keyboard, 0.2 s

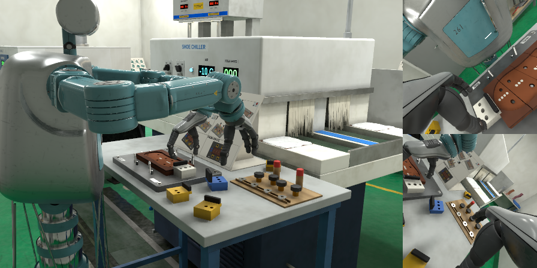R 98 288 978, 0 100 0, 60 0 80, 96, tips 15 -21 118, 21 115 119, 4 115 120. L -53 343 1204, 0 100 1, 83 -1 55, 68, tips 15 -5 125, 21 -88 125, 4 -88 125. Base. Camera 442, 0 23 97, 100 -1 0

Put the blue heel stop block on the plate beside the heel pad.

L> r7 x1
